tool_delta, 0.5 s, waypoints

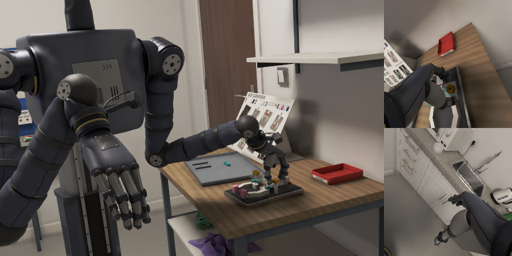R -138 262 634, 0 100 0, 60 0 -80, 96, tips 15 -12 123, 21 106 124, 4 106 125, -13 107 122, -28 104 102. L 238 453 1241, 0 100 1, -78 1 -63, 45, tips 15 -17 124, 24 -76 125, 7 -77 125, -10 -40 62, -22 -40 56. Base. Camera 524, -2 20 98, 100 9 0

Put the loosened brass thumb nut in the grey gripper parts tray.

R500500500500500500500 L500501499501502625499t500500500i500499500m500501500r500500503l500500503 B500500500
